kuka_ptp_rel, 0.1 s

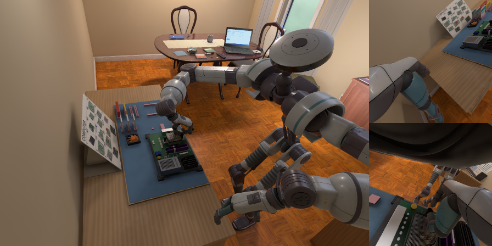R joints 97 50 -79 108 111 -103 -109, 542 -205 87, 0 0 -100, -99 17 0, 9, tips 24 37 133, 26 79 135, 9 55 93. L joints 56 100 -29 129 85 -49 18, 557 415 237, -1 1 -100, -94 34 1, 119, tips 22 14 152, 30 -130 154, 6 -130 154. Torso joints 429. Base. Camera 918 674 949, -31 -72 -63, -94 33 9

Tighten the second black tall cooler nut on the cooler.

R: GRIP(6.0)
R: SET_thumb({thumb_x 0.1, thumb_y 3.0, thumb_z 0.0})
R: SET_index({index_x 0.1, index_y -3.1, index_z -0.9})
